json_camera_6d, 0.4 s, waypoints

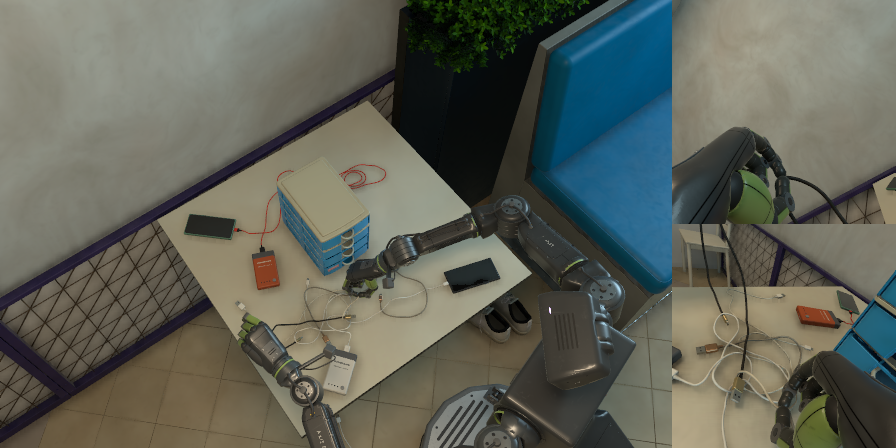R 60 202 1942, -7 74 67, -96 -22 15, 0, tips 18 38 107, 20 50 108, 7 45 63, -10 43 56, -22 42 51. L -207 241 1633, -56 -20 80, 42 77 48, 0, tips 18 -45 106, 18 -59 108, 7 -45 63, -10 -43 56, -22 -42 51. Base. Camera 1812, -2 -50 -86
{"right": {"position": [0.060, 0.202, 1.942], "rotation": [-0.261, 0.633, -0.729, -0.963, -0.224, 0.150], "gripper": 0.000, "thumb": [0.018, 0.038, 0.107], "index": [0.020, 0.050, 0.108], "middle": [0.007, 0.045, 0.063], "ring": [-0.010, 0.043, 0.056], "little": [-0.022, 0.042, 0.051]}, "left": {"position": [-0.207, 0.241, 1.633], "rotation": [0.712, -0.609, 0.350, 0.419, 0.768, 0.485], "gripper": 0.000, "thumb": [0.018, -0.045, 0.106], "index": [0.018, -0.059, 0.108], "middle": [0.007, -0.045, 0.063], "ring": [-0.010, -0.043, 0.056], "little": [-0.022, -0.042, 0.051]}, "base": [0.000, 0.000, 0.000]}

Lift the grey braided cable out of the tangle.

{"right": {"position": [0.070, 0.225, 1.921], "rotation": [-0.261, 0.633, -0.729, -0.963, -0.224, 0.150], "gripper": 0.000, "thumb": [0.018, 0.048, 0.102], "index": [0.021, 0.041, 0.102], "middle": [0.007, 0.043, 0.064], "ring": [-0.010, 0.042, 0.056], "little": [-0.021, 0.041, 0.052]}, "left": {"position": [-0.206, 0.241, 1.633], "rotation": [0.713, -0.607, 0.350, 0.417, 0.769, 0.484], "gripper": 0.001, "thumb": [0.019, -0.055, 0.100], "index": [0.020, -0.049, 0.103], "middle": [0.007, -0.045, 0.063], "ring": [-0.010, -0.043, 0.056], "little": [-0.021, -0.042, 0.051]}, "base": [0.000, 0.000, 0.000]}
